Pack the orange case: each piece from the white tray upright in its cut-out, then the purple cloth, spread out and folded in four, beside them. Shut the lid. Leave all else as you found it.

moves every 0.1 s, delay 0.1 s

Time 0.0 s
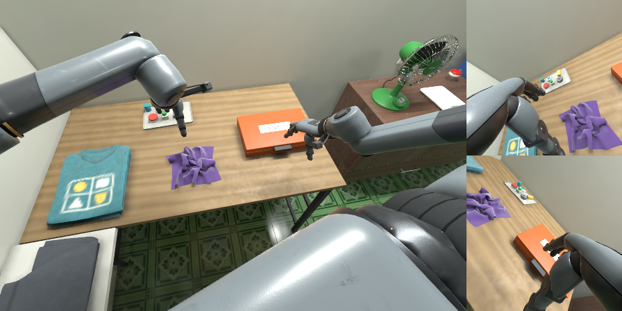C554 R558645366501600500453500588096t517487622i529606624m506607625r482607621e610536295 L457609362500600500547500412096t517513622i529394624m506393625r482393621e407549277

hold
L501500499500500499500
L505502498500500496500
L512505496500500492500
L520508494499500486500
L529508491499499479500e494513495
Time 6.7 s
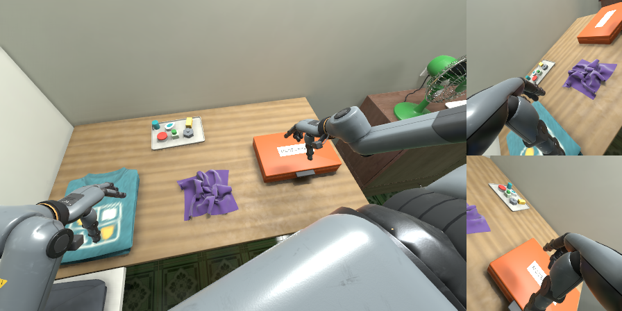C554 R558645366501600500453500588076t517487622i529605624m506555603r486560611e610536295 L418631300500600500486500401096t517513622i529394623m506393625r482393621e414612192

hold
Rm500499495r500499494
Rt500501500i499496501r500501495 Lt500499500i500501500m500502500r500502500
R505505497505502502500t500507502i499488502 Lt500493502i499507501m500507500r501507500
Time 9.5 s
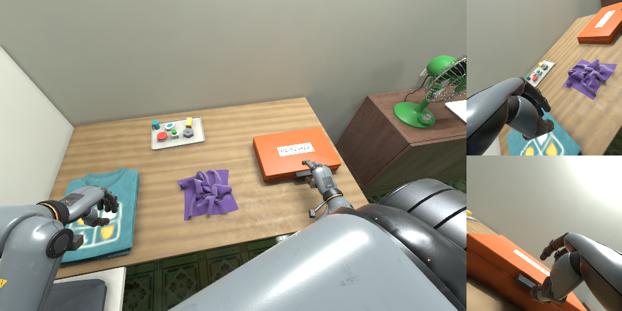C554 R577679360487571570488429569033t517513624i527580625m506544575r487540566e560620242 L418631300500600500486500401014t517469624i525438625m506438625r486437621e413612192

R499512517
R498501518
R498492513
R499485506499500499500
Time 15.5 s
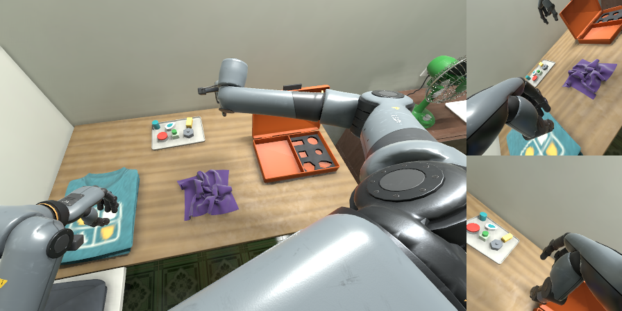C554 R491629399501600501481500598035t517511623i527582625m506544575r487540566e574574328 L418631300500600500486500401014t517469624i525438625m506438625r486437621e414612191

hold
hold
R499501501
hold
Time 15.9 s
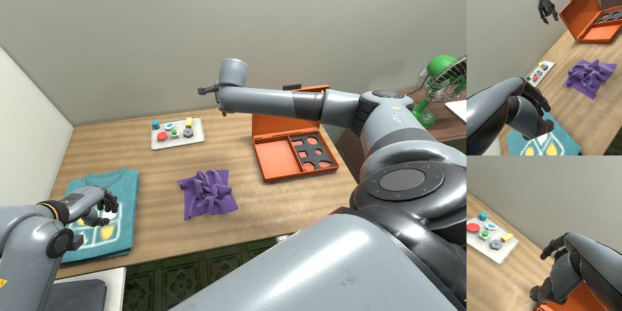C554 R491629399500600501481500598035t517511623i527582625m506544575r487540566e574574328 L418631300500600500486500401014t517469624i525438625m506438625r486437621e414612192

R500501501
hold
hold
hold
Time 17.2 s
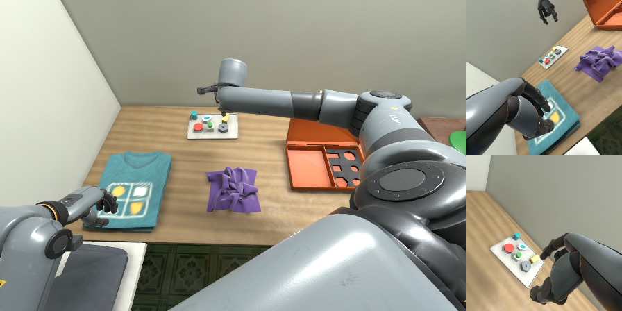C554 R491630399500600500481500598035t517511623i527582625m506544575r487540566e571575330 L418631300500600500486500401014t517469624i525438625m506438625r486437621e415612189

B500500540
R502500500 L501500501 B500500523
B502500506
R503500501 L502500501 B511500493
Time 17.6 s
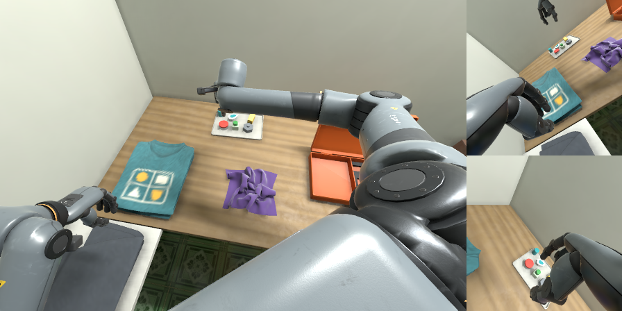C554 R491630399500600500481500598035t517511623i527582625m506544575r487540566e574575329 L418631300500600500486500401014t517469624i525438625m506438625r486437621e414612191

B525500485
B539499478
R498504506 B549499473
L497503507 B556498470
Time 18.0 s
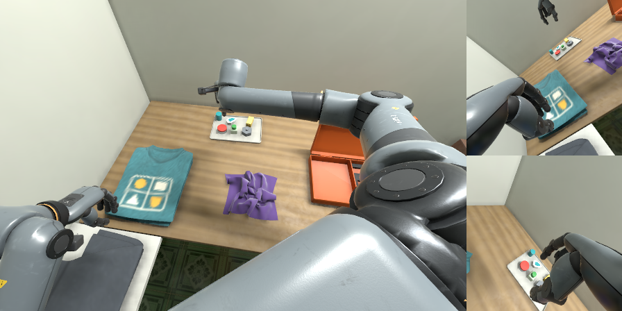C554 R491629400500600501481499598035t517511623i527582625m506544575r487540566e572575331 L418630301500600501486501401014t517469624i525438625m506438625r486437621e412612194

B559498470
B557498470
B550499475
B541499480
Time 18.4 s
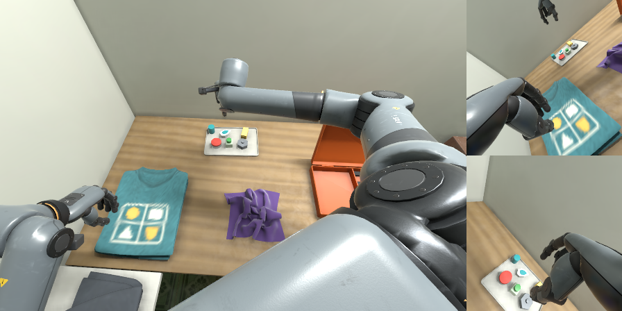C554 R492630399500600500481500598035t517511623i527582625m506544575r487540566e574574327 L419631300500600500486500401014t517469624i525438625m506438625r486437621e414612191

B529500485
R500498497 L500499496 B515500492
L501498495
hold
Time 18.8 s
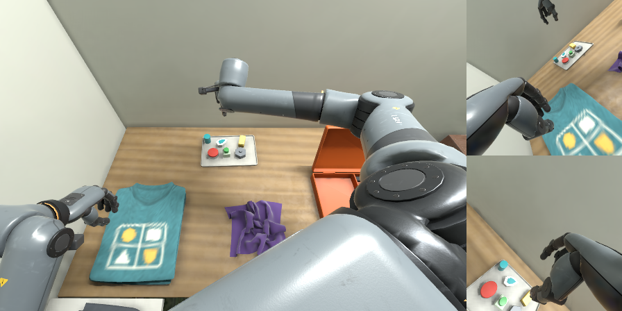C554 R492630399500600500481500598035t517511623i527582625m506544575r487540566e574574327 L419631300500600500486500401014t517469624i525438625m506438625r486437621e414612191

hold
hold
R499502502
hold
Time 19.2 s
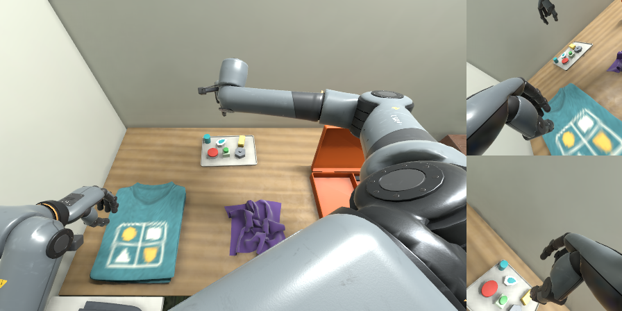C554 R491629400500600501481499598035t517511623i527582625m506544575r487540566e573574329 L418630300500600500486500401014t517469624i525438625m506438625r486437621e413612193

hold
hold
hold
R500502500 L500502500
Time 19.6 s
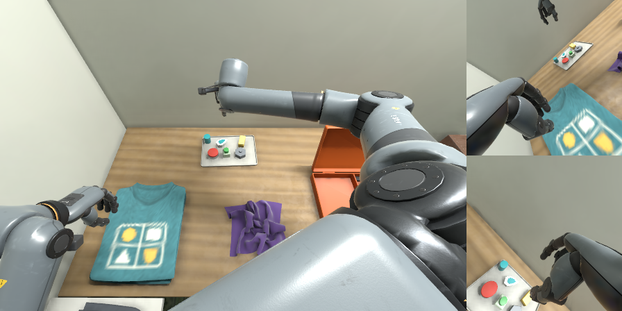C554 R491630399500600500481500598035t517511623i527582625m506544575r487540566e574574328 L418631300500600500486500401014t517469624i525438625m506438625r486437621e414612191

R500508501e500508500 L500508501e500507500
R500515501e500515500 L500515501e500515500
R500520500e500520500 L500520500e500520500
R500524500e500522500 L500524499e501521499
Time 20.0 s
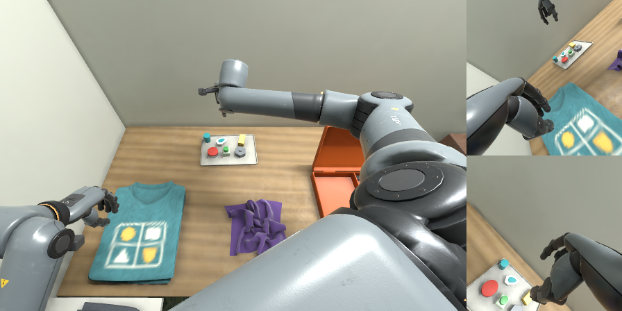C554 R491630399500600500481500598035t517511623i527582625m506544575r487540566e574575328 L418631300500600500486500401014t517469624i525438625m506438625r486437621e414612191

R500526499e499523500 L500526499e501522498
R500522499e500522500 L500523500e500522500
R500521500e500522500 L500521500e500522500
R500521500e500522500 L500521500e500522500
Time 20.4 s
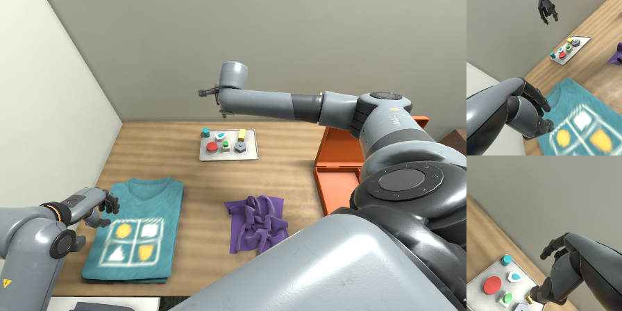C554 R491631399500600500481500598035t517511623i527582625m506544575r487540566e574575328 L418632300500600500486500401014t517469624i525438625m506438625r486437621e414612191

R500521500e500521500 L500521500e500521500
R500520500e500520500 L500520500e500520500
R500519500e500520500 L500519500e500520500
R500519500e500520500 L501519500e500520500
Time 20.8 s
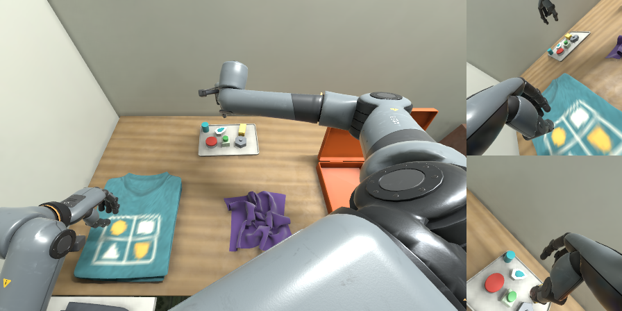C554 R491631399500600500481500598035t517511623i527582625m506544575r487540566e574575328 L418632300500600500486500401014t517469624i525438625m506438625r486437621e414612191

R500520500e500520500 L500520500e500520500
R500520500e500520500 L500520500e500520500
R500518500e500519500 L500518499e500520500
R500514500e501518501 L500514499e499520501
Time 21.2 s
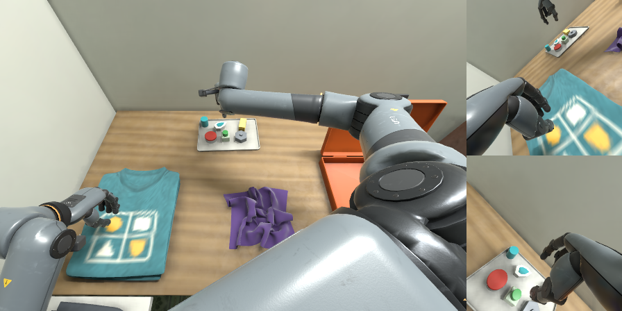C554 R491631399500600500481500598035t517511623i527582625m506544575r487540566e573575328 L418632300500600500486500401014t517469624i525438625m506438625r486437621e414612191

R500508500e501512501 L500509500e498514502
hold
hold
R500501499
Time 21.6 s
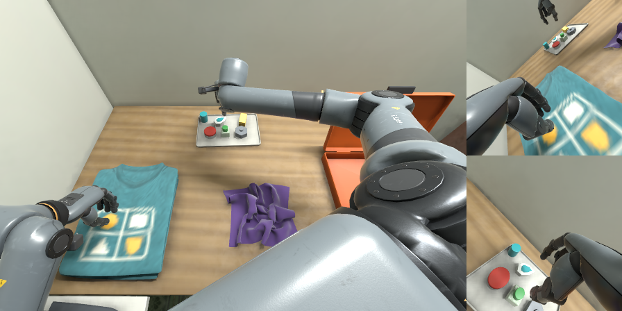C554 R491629399500600501481499598035t517511623i527582625m506544575r487540566e574574328 L418630300500600500486500401014t517469624i525438625m506438625r486437621e413612191

hold
hold
R492503506500496500500
R483506512500491500500
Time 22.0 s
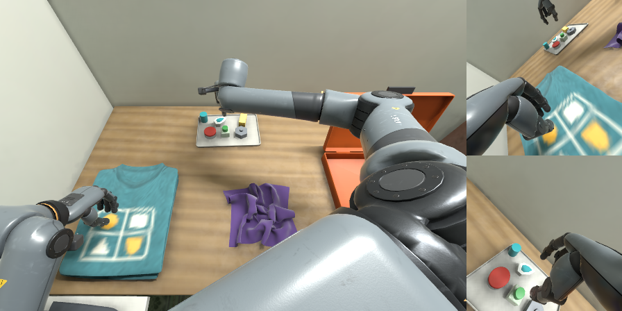C554 R491629399500600500481500598035t517511623i527582625m506544575r487540566e574574328 L418631300500600500486500401014t517469624i525438625m506438625r486437621e413612192

R477509517501488500500
R473510520501486500500
R472510520501485501500 L500500500
R473509520502485501500
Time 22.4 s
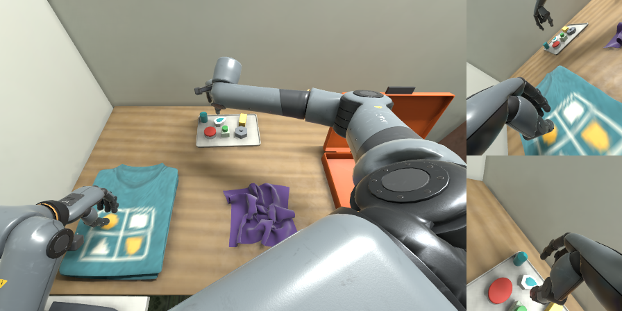C554 R482633406500600500464500593035t517511623i527582625m506544575r487540566e564576331 L418631300500600500486500401014t517469624i525438625m506438625r486437621e413612191

R476508518502487501500
R480506514501490501500
R489503508501494500500
hold
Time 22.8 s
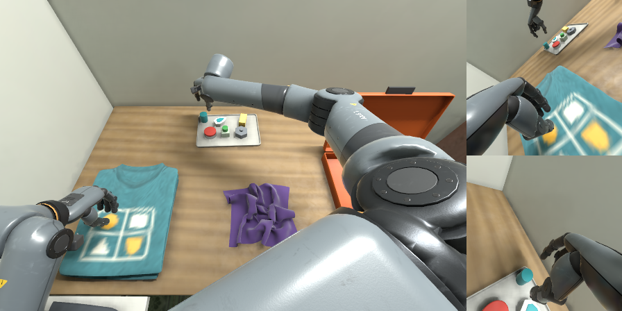C554 R472637414499600501447499585035t517511623i527582625m506544575r487540566e552576334 L418631300500600500486500401014t517469624i525438625m506438625r486437621e414612191

hold
hold
hold
R499501500e498508497
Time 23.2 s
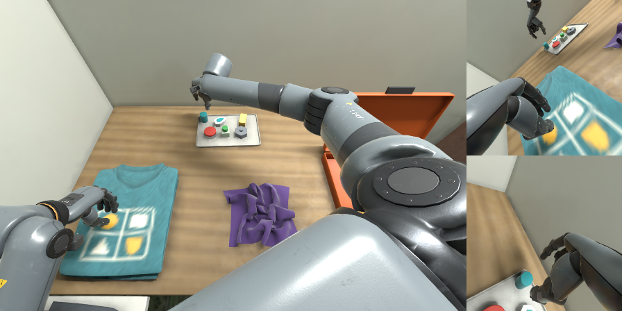C554 R471637415499600502445498584035t517511623i527582625m506544575r487540566e551576334 L418631300500600500486500401014t517469624i525438625m506438625r486437621e413612192

Re495518492
Re492523490
R501501499e490523489
Re489522489
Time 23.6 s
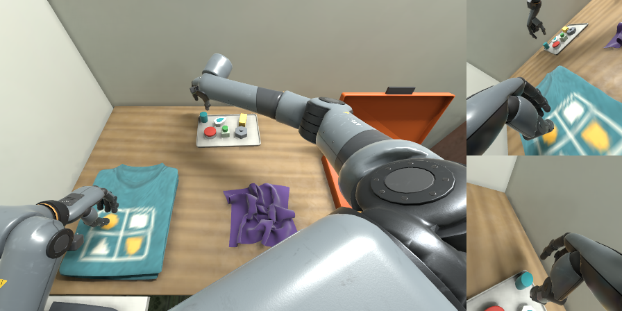C554 R471637415499600502445498584035t517511623i527582625m506544575r487540566e549582331 L418631300500600500486500401014t517469624i525438625m506438625r486437621e414612191

R500501500e486521488
Re483520487
R499501499e482517487
Re481516487
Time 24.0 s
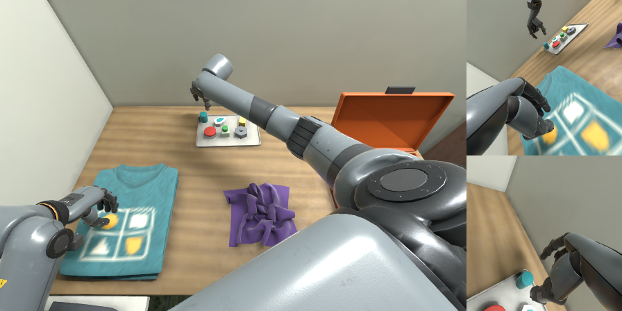C554 R471637415498600502445498584035t517511623i527582625m506544575r487540566e543592326 L418631300500600500486500401014t517469624i525438625m506438625r486437621e413612191

R500503499t500504500i500497500e481514488
R500515500t500506500i500495500e486509492
R499526501
R499529501t500504500i500495500
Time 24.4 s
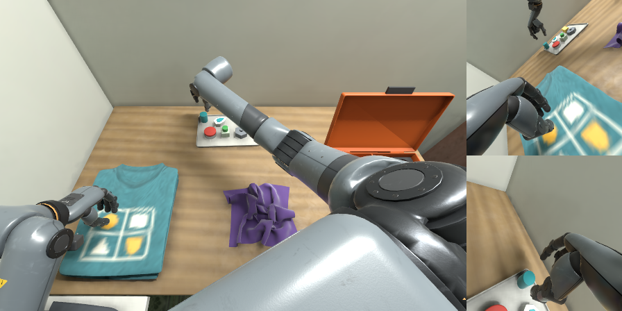C554 R471640415498600501445498584031t517514623i526579625m506544575r487540566e536597321 L418631300500600500486500401014t517469624i525438625m506438625r486437621e414612192

R499527501500500500500t500503500i500496500
R500519500t500503500i500496500
R500511500t500503500i500496500
Rt500504500i500496500
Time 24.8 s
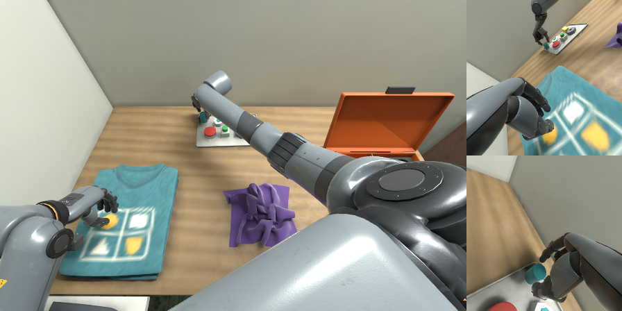C554 R471651415499600501445498584024t517519623i526574625m506544575r487540566e533598320 L418631300500600500486500401014t517469624i525438625m506438625r486437621e413612191

R500501500t500504500i500496500
Rt500504500i500496500
Rt500504500i500496500
Rt500504500i500496500
